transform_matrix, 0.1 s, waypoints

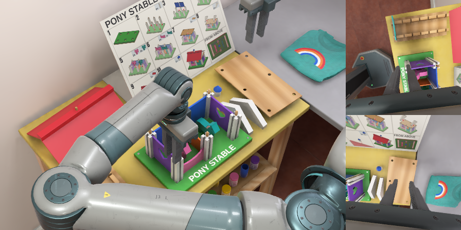R 598 -313 913, 0 0 -100, -13 -99 0, 37. L 462 186 904, 0 0 -100, 100 -8 0, 20. Base. Camera -26 666 1908, 45 -44 -78, -70 -71 0
right matrix: 0.992 -0.128 -0.001 0.598 -0.128 -0.992 -0.002 -0.313 -0.001 0.002 -1.000 0.913; gripper: 0.037
left matrix: 0.076 0.997 0.003 0.462 0.997 -0.076 -0.002 0.186 -0.002 0.003 -1.000 0.904; gripper: 0.020
base: 0.000 0.000 0.000

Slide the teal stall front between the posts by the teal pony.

right matrix: 0.991 -0.134 -0.005 0.598 -0.134 -0.991 0.001 -0.313 -0.005 0.000 -1.000 0.914
left matrix: 0.062 0.998 -0.003 0.452 0.998 -0.062 -0.002 0.292 -0.002 -0.003 -1.000 0.865
